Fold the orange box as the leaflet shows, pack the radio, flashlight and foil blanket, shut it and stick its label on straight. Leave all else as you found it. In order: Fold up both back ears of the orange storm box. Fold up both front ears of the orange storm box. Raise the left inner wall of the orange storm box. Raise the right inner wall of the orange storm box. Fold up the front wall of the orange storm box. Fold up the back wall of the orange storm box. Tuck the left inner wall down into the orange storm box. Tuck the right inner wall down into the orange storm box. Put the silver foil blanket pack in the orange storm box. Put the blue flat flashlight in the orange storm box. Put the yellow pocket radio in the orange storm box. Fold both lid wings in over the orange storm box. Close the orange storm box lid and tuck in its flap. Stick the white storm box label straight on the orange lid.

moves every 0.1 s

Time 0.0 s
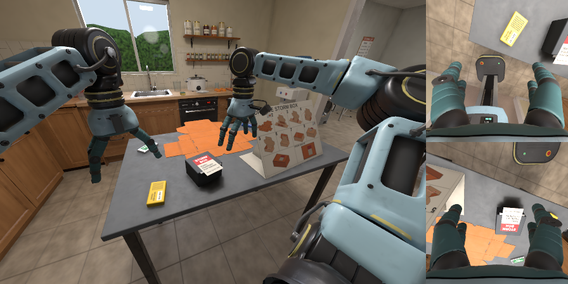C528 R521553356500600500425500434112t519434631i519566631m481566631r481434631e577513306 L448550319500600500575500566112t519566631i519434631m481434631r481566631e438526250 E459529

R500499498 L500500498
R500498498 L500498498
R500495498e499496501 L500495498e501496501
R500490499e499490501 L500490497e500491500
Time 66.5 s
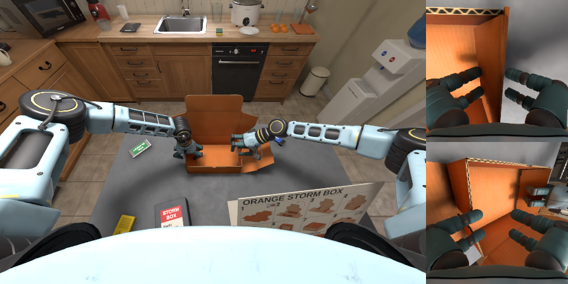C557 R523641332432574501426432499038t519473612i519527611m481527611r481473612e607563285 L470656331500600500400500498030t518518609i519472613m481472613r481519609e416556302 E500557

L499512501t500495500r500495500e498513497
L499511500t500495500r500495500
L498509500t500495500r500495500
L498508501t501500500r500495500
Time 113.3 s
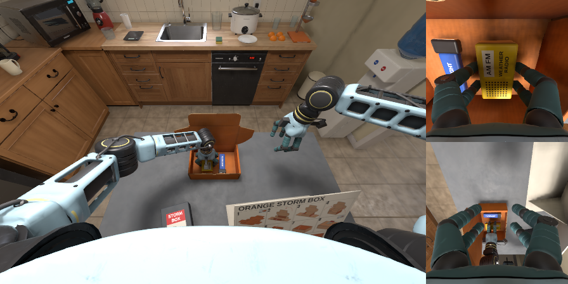C557 R562611323489599500500501400049t519467630i519532631m481532631r481468631e619543268 L491675332500600500400500500054t519535631i519464631m481464631r481535631e434586294 E500557

Lt500505500i500495500m500495500r500505500
Lt500509500i500492500m500491500r500508500
Lt500507500i500494500m500494500r500506500
Lt500504500i500497500
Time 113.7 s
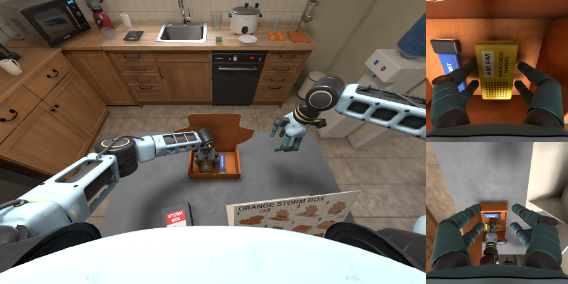C557 R561611323489599500500500400049t519467630i519532631m481532631r481468631e619543268 L491675332500600500400500500069t519543631i519457631m481457631r481542631e434586294 E500557

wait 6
L498499499
hold
hold
hold
L499481499
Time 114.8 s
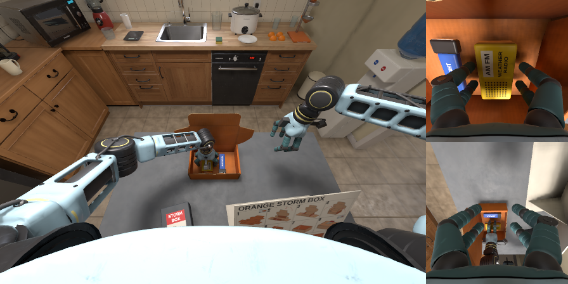C557 R561611323489599500500500400049t519467630i519532631m481532631r481468631e619543268 L491675332500600500400500500071t519544631i519457631m481457631r481543631e433586294 E500557

L498463498
L497449498
L494446498500502500500
L486448496500509499500
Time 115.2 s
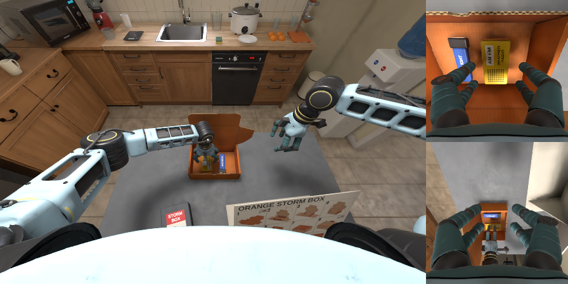C557 R561611323489599500500500400049t519467630i519532631m481532631r481468631e619543268 L490663332500600501400500500071t519544631i519457631m481457631r481543631e427581296 E500557

L475453495500519499500
L463461493501531498500
L454469491501540498500e452474491
L450475490502545498500
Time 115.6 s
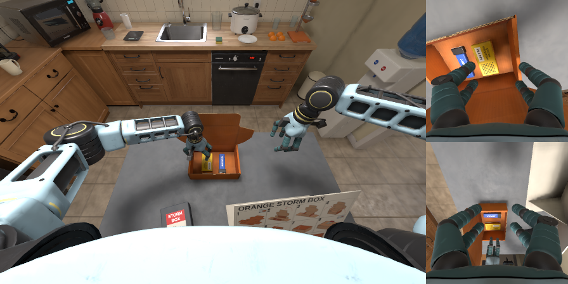C557 R561611323489599500500500400049t519467630i519532631m481532631r481468631e619543268 L480647330502600502405502530071t519544631i519457631m481457631r481543631e413573295 E500557

L448478489502548498500
L447479490502549498500
L447479490502549498500
L447479490502548498500
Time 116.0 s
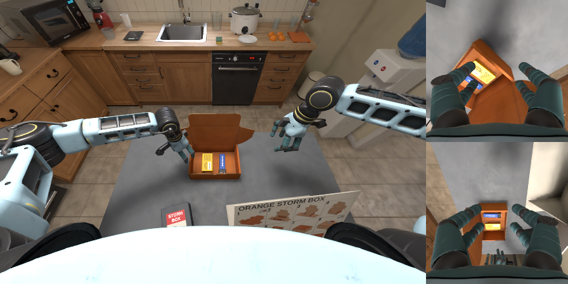C557 R562611323489599500500500400049t519467630i519532631m481532631r481468631e620543268 L465641327506600503430502571071t519544631i519457631m481457631r481543631e397565287 E500557

L447479490502548498500
L447479490502548498500
L451480490502546498500
L465486493501533498500
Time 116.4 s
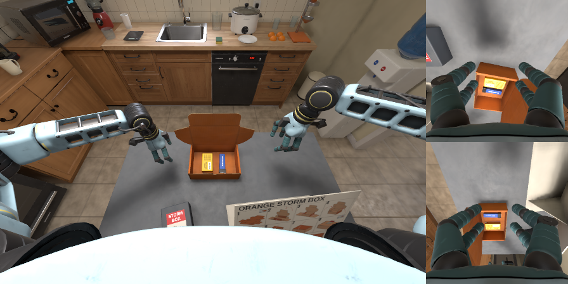C557 R562611323489599500500500400049t519467630i519532631m481532631r481468631e620543268 L446633324510600501485500599071t519544631i519457631m481457631r481543631e384559275 E500557

hold
hold
L499499499
hold
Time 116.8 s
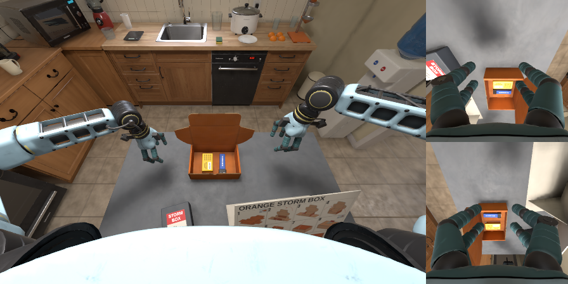C557 R562611323489599500500500400049t519467630i519532631m481532631r481468631e620543268 L441631323511599500500500600071t519544631i519457631m481457631r481543631e382558272 E500557

hold
R500501498 L500502498
R500507498e499507502 L500508498e501506502
R500517499e499515502 L500517499e501514503
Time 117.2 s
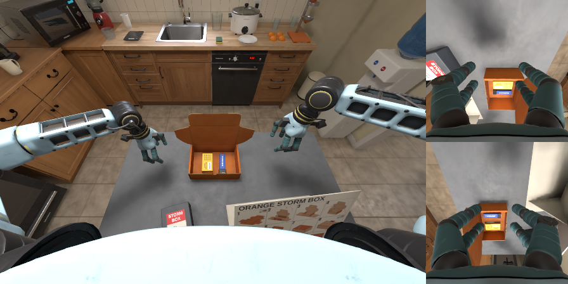C557 R562612323489599501500501400049t519467630i519532631m481532631r481468631e620543268 L441632323511599500500500600071t519544631i519457631m481457631r481543631e382558272 E500557

R500526499e499524502 L500526500e501523502
R500531499e499528502 L500531500e501527502
R500530499e499528502 L500530499e501528501
R500526499e499526502 L500525499e501526501
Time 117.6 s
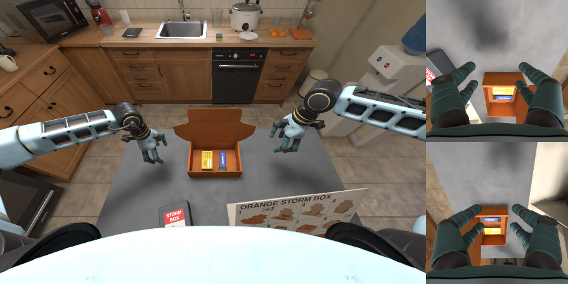C557 R562613323489599500500500400049t519467630i519532631m481532631r481468631e620543268 L441633323511599500500500600071t519544631i519457631m481457631r481543631e382558272 E500557

R499522499e499523502 L500522498e501524501
R500521498e499523501 L500521498e501523501
R500519498e499522501 L500519498e500522501
R500512499e500518500 L500513499e500518501
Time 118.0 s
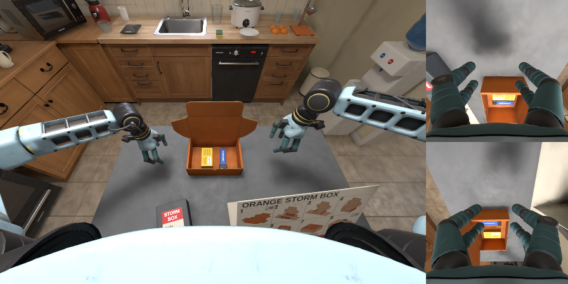C557 R562613323489599500500500400049t519467630i519532631m481532631r481468631e620544268 L441633323511599500500500600071t519544631i519457631m481457631r481543631e382558272 E500557

hold
R500501499
hold
hold
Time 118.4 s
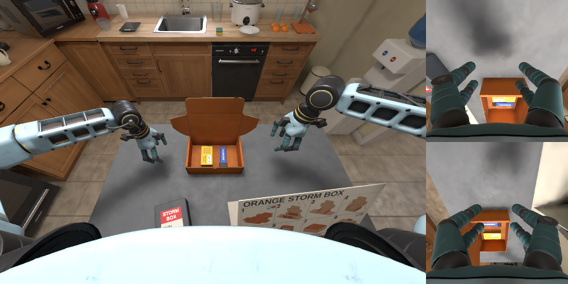C557 R562611323489599501500501400049t519467630i519532631m481532631r481468631e620543268 L441631323511599500500500600071t519544631i519457631m481457631r481543631e382557272 E500557

R489491511t500504500i500495500m500495500r500505500 L500486511500500486500t500490500i500509500m500509500r500491500
R478481524 L501471523500500472500t500488500i500512500m500511500r500488500
R468474534t500504500m500495500 L501460532500500462500t500488500i500512500m500511500
R464471537500500499500t500504500i500496500m500496500r500504500 L500457536501499458500t500489500i500512500m500512500r500488500
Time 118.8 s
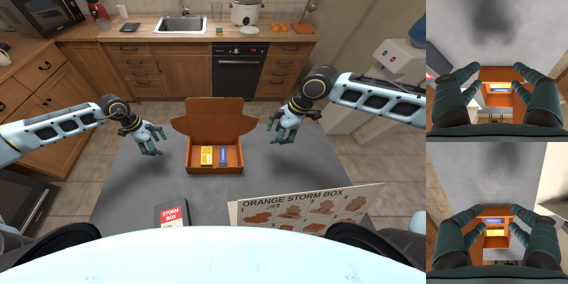C557 R556606330489599500500500400041t519471630i519528631m481528631r481472631e615540275 L442624329534594499500501600051t519533631i519466631m481465631r481534631e379556269 E500557

R465472538t500501501 L501456538501499457500t500497499i500504499m500504499r500496499
R467474539500500500500t500505500i500492499m500492499r500508499 L502458540501499457500t500494499i500509498m500510498r500490498
R474483543t500501500i500498500m500497500r500502500e462492535 L502469544501499461500t500499500i500502500m500502500r500498500
R482492544t500505499i500493499m500493499r500507499e463495531 L502483546501499468500t500496500i500506499m500506499r500494499
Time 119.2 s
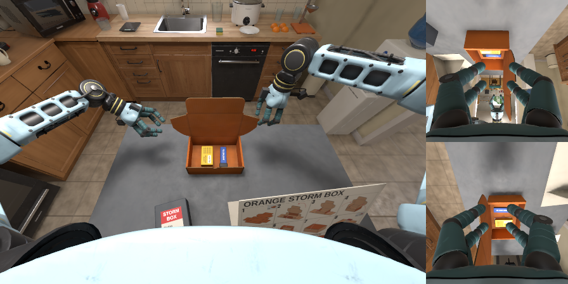C557 R545598343490600499500499400032t519475631i519523630m481523631r481477631e604537288 L444610342573568499501501600036t519526630i519474630m481474630r481525630e382559271 E500557

R490499533t500500501i500502501m500502501r500498501 L502493535502499479500t500499501i500500501m500501501r500500501
Rt500500501 L502498519501499489500t500497500i500504500m500505500r500496500
R500500505501500500500 Lt500500501i500499501m500499501r500501501
Rt500499500 Lt500501500m500499500
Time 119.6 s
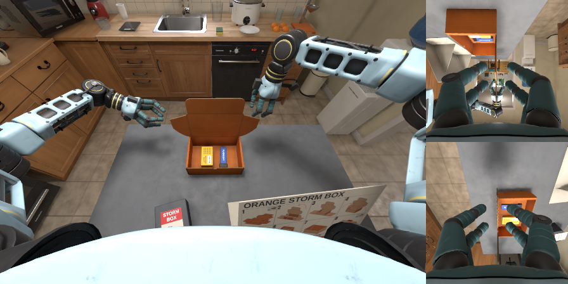C557 R543598351490599499500499400033t519475631i519524631m481524631r481476631e597536292 L444609351585553500500501600032t519524631i519476631m481476631r481524631e387563275 E500557

Rm500501500 Lt500501500
hold
Lr500501500
hold
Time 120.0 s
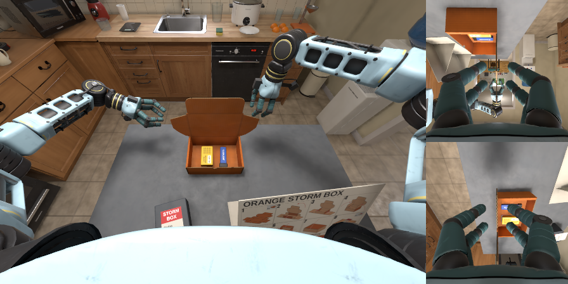C557 R543598352490599500500500400034t519474631i519525631m481525631r481475631e597536293 L444608351585553500500500600034t519525631i519475631m481475631r481525631e387563277 E500557

R502501500 L502500500
R503501499 L502500499
L502500499
hold
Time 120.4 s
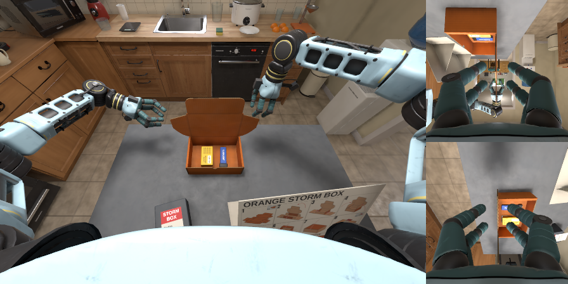C557 R543598352490599500500500400034t519474631i519525631m481525631r481475631e597537293 L445609351585553500500500600034t519525631i519475631m481475631r481525631e387563277 E500557

hold
hold
R498518498 L518510499
R496534497 L532519499
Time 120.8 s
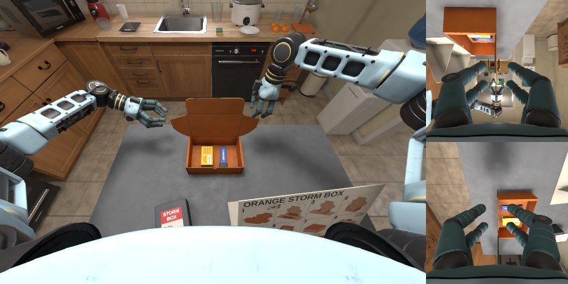C557 R543601352490600500500500400034t519474631i519525631m481525631r481475631e597537293 L447610352585553500500500600034t519525631i519475631m481475631r481525631e387564277 E500557

R496533497500500501500 L532518499e510500513
Le506488512
L507503499e503478511
R500501498 Le503475510
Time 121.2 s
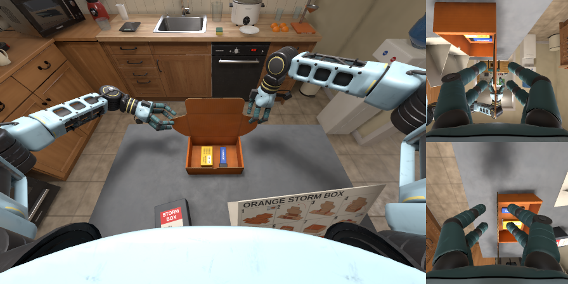C557 R542608351489599499500499400034t519474631i519525631m481525631r481475631e597541293 L454614351585553500500501600034t519525631i519475631m481475631r481525631e389562280 E500557

Le505475512
Le506476511
Le508476512
Le510475513
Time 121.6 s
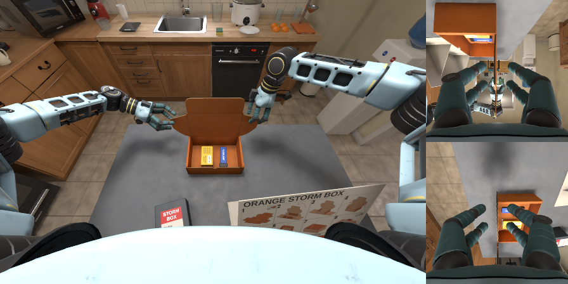C557 R542608352489599499500499400034t519474631i519525631m481525631r481475631e597541294 L454614352585553500500500600034t519525631i519475631m481475631r481525631e391553283 E500557

R500501499t500506500i500494500m500494500r500506500e498499501 L501500499t500495500i500505500m500505500r500494500e511478512
R500506498 L505502499e509488509
R499511498m500494500r500506500e497502502 L510506499t500495500i500505500e507501506
R499515498t500506500i500494500m500494500r500506500e496506504 L514508499t500495500i500505500m500505500r500494500e505509505
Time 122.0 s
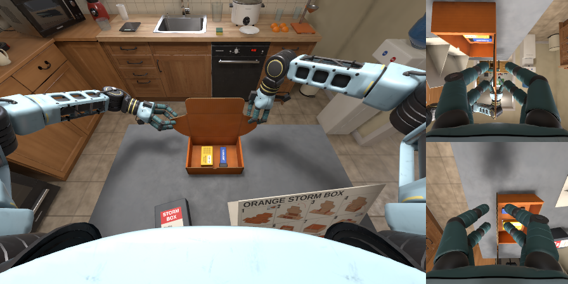C557 R542610351489599499500499400023t519480631i519519631m481519631r481481631e596541294 L456616352585553500500500600024t519520631i519480631m481479631r481520631e393548286 E500557

R499516499t500506500i500494500m500494500r500506500 L514509498t500495500i500505500m500505500r500494500
R499512499t500506500i500494500m500494500r500506500 L510506498t500495500i500505500r500494500
Rt500506500i500494500m500494500r500506500 Lt500495500i500505500m500505500r500494500
Rt500506500i500494500m500494500r500506500 Lt500495500i500505500m500504500r500494500
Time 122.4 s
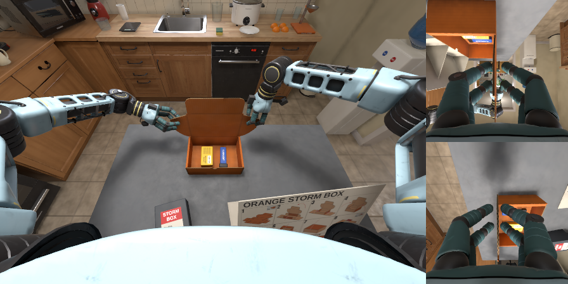C557 R541614351489599499500499400009t519487631i519513631m481513631r481488631e596543294 L459618351585553500500501600013t519514631i519485631m481484631r481513631e394550287 E500557

Rt500506500i500494500m500494500r500506500 Lt500495500i500505500m500504500r500494500
Rt500506500i500494500m500494500r500506500 Lt500495500i500505500m500504500r500494500
Rt500506500i500494500m500494500r500506500 Lt500495500i500506500m500504500r500494500
Rt500505498i500493497m500492497r500508497 Lt500495500i500506500m500504500r500495500
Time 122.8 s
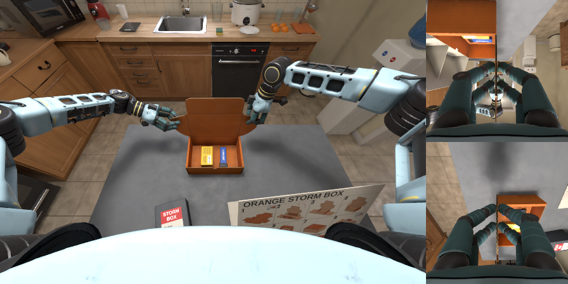C557 R541614352489599500500500400000t519492632i519508632m481509632r481492632e596543295 L459618352585553500500500600003t519509631i519489632m481488631r481508631e394550287 E500557

R500500498499503500500t500512493i500481489m500481489r500518489 L501499498500497500500t500495500i500501500m500505500
R500500494497514500500t500518488i500471481m500471480r500528481 L501500491499487500500t500499500m500505500r500499499
R499499489495527500500t500519488i500471480m500470479r500529480 L503500483498475500500t500495498i500510496m500507497r500491496
R497499484493538501500i500472481m500471480r500528481 L506500477497466500500t500488493i500523488m500518490r500480488e465496458
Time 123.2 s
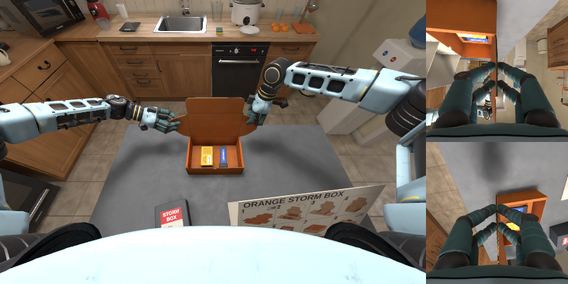C557 R541615350489599498487497401000t519493630i519506631m481507631r481494631e596543294 L459618350584553510487501599000t518507632i519491632m481491632r481506631e389549282 E500557

R495498483493544502500e505497496 L509499474497461499500t500481488i500531480m500528482r500470480
R493499483492547504500i500473482e506496495 L513499474497458498500t500480487i500530480m500528481r500470479
R491499485492549505500r500527482 L517498475497457497500t500480488i500529481m500528482r500471480
R489499486493550507500e505499497 L521499477497456497500e494503490
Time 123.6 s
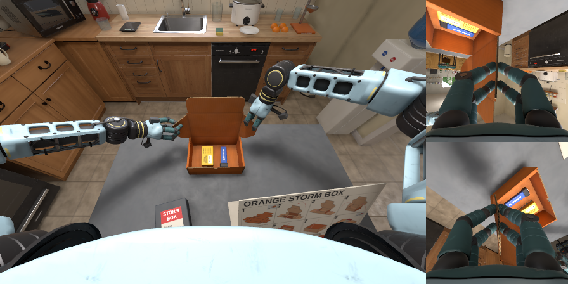C557 R539614345483599497434486426000t519494630i519506631m481507631r481494630e599541293 L463617343569553550439506579000t518506630i519493631m481492630r481505631e380547270 E500557

R486499488494550508500 L524499479498456497500e502518501
R485499489495550509500 L526500482498456497500t500481489e512528518
R483499490497549510500 L526500484499456497500
R483501490501548511500 L526502486503458496500
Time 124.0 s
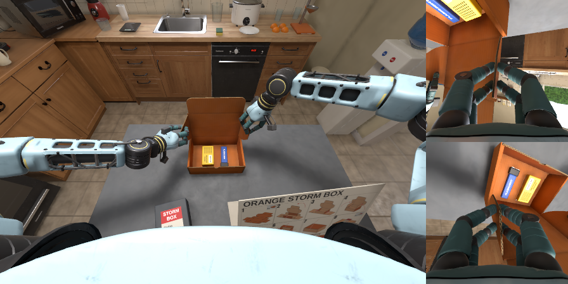C557 R534615341475597505406476475000t519494630i519507631m481507631r481494630e602541290 L469618339537552577408509538000t518506630i519493631m481492630r481505631e383554274 E500557

R484503488507543510500 L525504486507462495500
R489506483513530509500 L519509483514473495500e545543536
R494509478519516506500t500517491i500471481 L512513480520485496500
R497513475523506504500 L507517478524494498500
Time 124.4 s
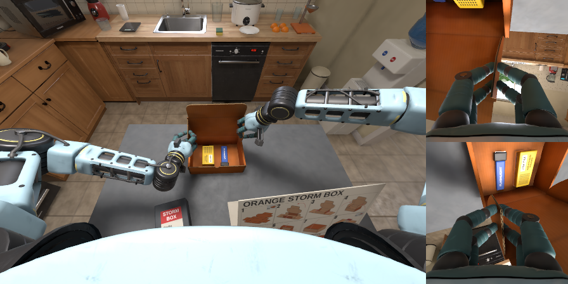C557 R530617337472591529405470502000t519494629i519507631m481508631r481495630e607541285 L474620334514537592401510511000t518506630i519493631m481492631r481504630e396567286 E500557

R498515474525501502500 L504519478526499499500
R499516475525497500500 L501521479526503501500e514538491
R500515479523495498500 L499520482523505502500e507535484
R499510486516496499500 L499515487516505502500e503524486
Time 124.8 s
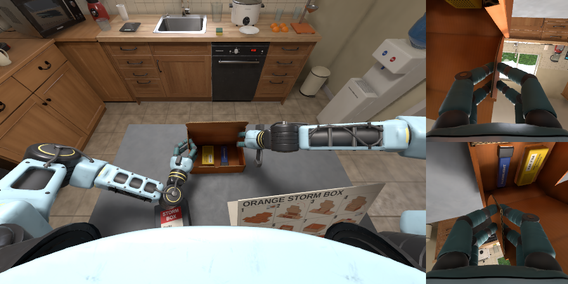C557 R530622329471581552405471492000t519494629i519507631m481507631r481495630e612547280 L474626328515510598401506515000t518505630i519493631m481492631r481504630e400579284 E500557

Rt500516491i500471480m500470479 Le501513491
L501504496503502500500
hold
R500500500500499499500
hold
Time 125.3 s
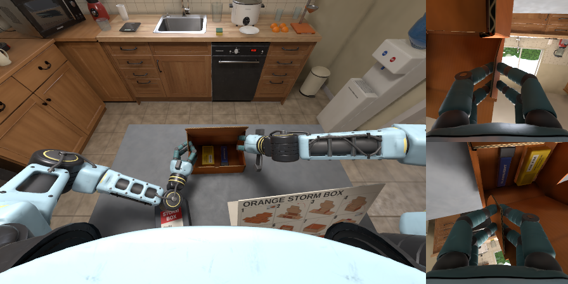C557 R530623328471578555405471490000t519494629i519507631m481507631r481494630e613549278 L474627327517506598402505517000t518505630i519493631m481492631r481504630e401583281 E500557

hold
R499499500t500515492i500472481m500471480r500525484
Rt500508496i500485492m500485492r500513493 Lt500482490i500530480m500529480r500472481
Rt500499500i500501500m500501500r500499500
Rt500498500i500502500m500503500r500498500
Rt500496500i500504500m500505500r500496500
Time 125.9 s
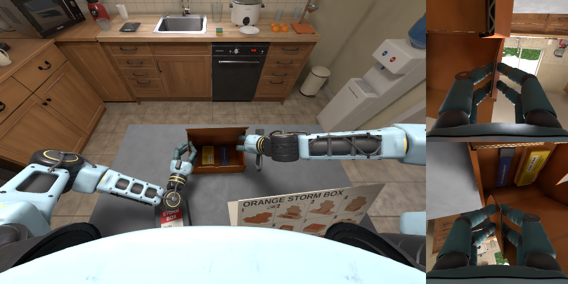C557 R530623328471578555405472489002t519492630i519510631m481509631r481491631e613549279 L474627327517506598402505517000t518505630i519493631m481491631r481504630e401583282 E500557

Rt500490501i500510500m500511500r500491500
Rt500489501m500509500r500490500
Rt500489501i500507500r500490500
Rt500492500r500496500
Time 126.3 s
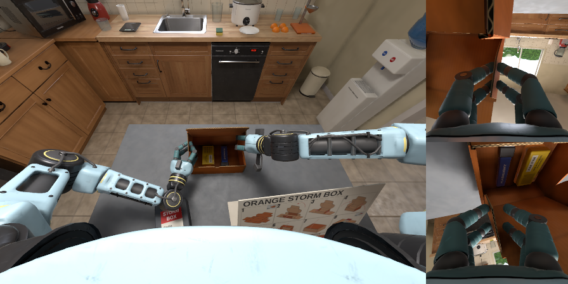C557 R530623329471578555405472489023t519479631i519518631m481518631r481481631e613549279 L474627327517506598402504517000t518505630i519493631m481491631r481504630e401583282 E500557

hold
Rr500501500
R505495496499492505500t500504500
R511487492496480513500t500505500r500501500e526495459
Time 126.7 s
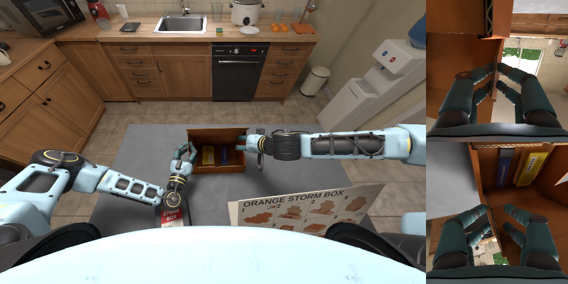C557 R531622328466578552406470485025t519478631i519519631m481519631r481481631e615549277 L474627327517506598402505517000t518505630i519493631m481491631r481504630e401583281 E500557

R516479489494477518500e530495445 Lr500473482e501498501
R518473487491482519500e525497448 Le501499502
R525474491488490515500t500501500e518501456
R535478497484495510500t500499500i500502500m500502500r500498500
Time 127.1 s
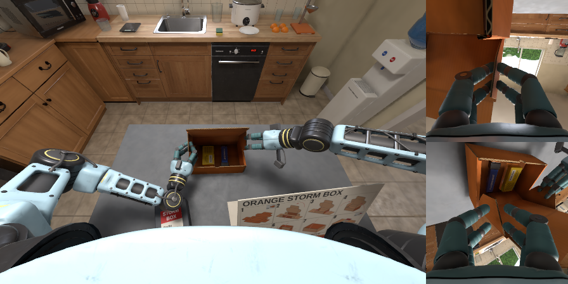C557 R536616324445575537416452472022t519481631i519519631m481519631r481481631e623548261 L474627327517506598402504517000t518505630i519493631m481491631r481504630e401583282 E500557

R537474508487491501500t500487500i500514500m500514500r500486500
R529463519496482492500t500485500i500515500m500515500r500485500
R519453528504474485500
R513448533509470480500
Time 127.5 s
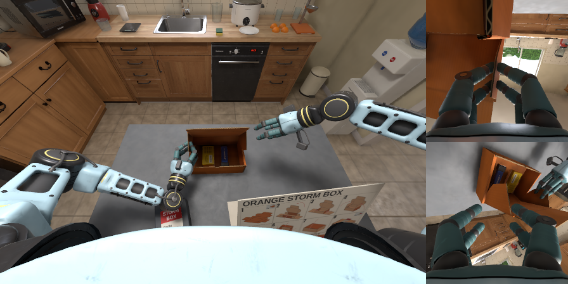C557 R547603331446582521420457459049t519467631i519532631m481532631r481468631e624546259 L474627327517506598402504517000t518505630i519493631m481491631r481504630e401583282 E500557

R509446534510469478500r500497500e482472538
R507445534511469478500e479471538 Lm500530479r500473483
R494451529511470478500e474468539
R476460522512470478500
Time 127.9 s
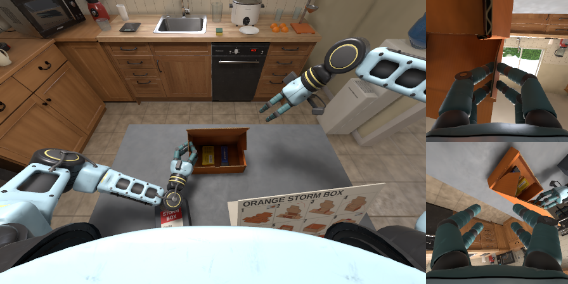C557 R549587342462591515433483428051t519466631i519534631m481534631r481466631e617537271 L474627327517506598402504517000t518505630i519493631m481491631r481504630e401583282 E500557

R457473514512470478500
R445485506512470478500
R438494500512470478500e450475541
R436499496512469478500e445475537
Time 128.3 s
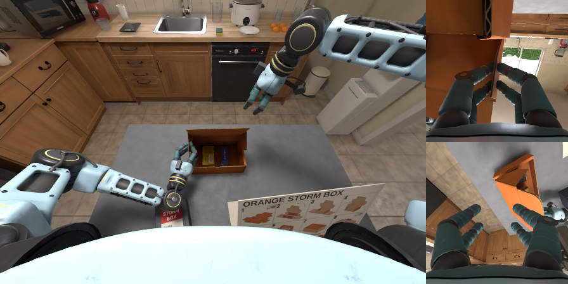C557 R534582344478596517457506410051t519466631i519534631m481534631r481466631e604527285 L474627327517506598402504517000t518505630i519493631m481491631r481504630e401583282 E500557

R435501493511469478500e441476533
R435502491511470479500e437480529
R438505489510475483500e439486524
R442508486507482488500e445491518
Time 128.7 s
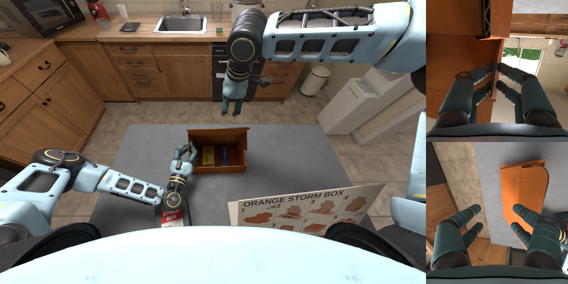C557 R511583342497597525497525403051t519466631i519534631m481534631r481466631e584520295 L474627327517506598402504517000t518505630i519493631m481491631r481504630e402582282 E500557

R446510483504490494500e451496514
R450512482e455500511
R461510485 Lt501482491m499531478r499474484
R477506490
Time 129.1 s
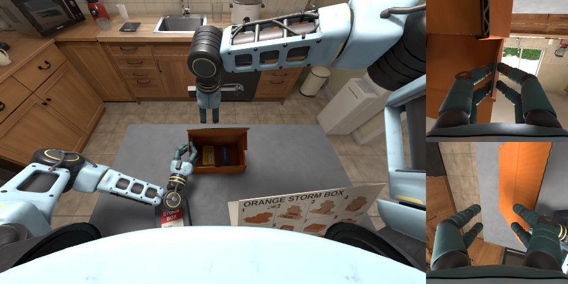C557 R495587337499596527504527404051t519466631i519534631m481534631r481466631e568519299 L474627327517506598402504517000t518506630i519493631m481491631r481504630e402582282 E500557

hold
hold
hold
R502500499
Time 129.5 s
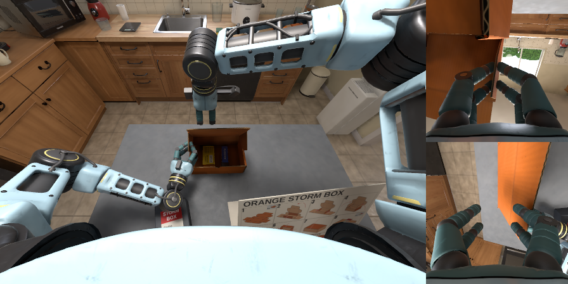C557 R493587336499596527504527404051t519466631i519534631m481534631r481466631e566519299 L474627327517506598402504517000t519506630i519493631m481491631r481504630e401582282 E500557

hold
hold
R501499498
hold
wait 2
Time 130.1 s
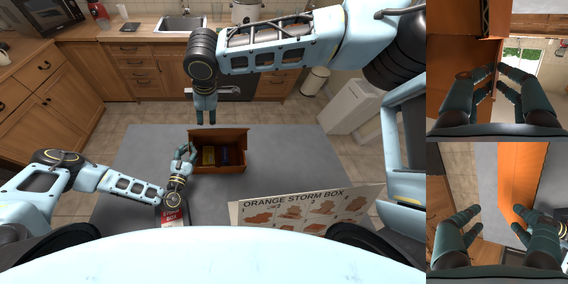C557 R494587336499596527504527404051t519466631i519534631m481534631r481466631e566519299 L474627327518506598402504517000t519506630i519493631m481491631r481504630e401582282 E500557

R493502494497501500500
R486506488495502500500
R486511482495502500500
R492515480
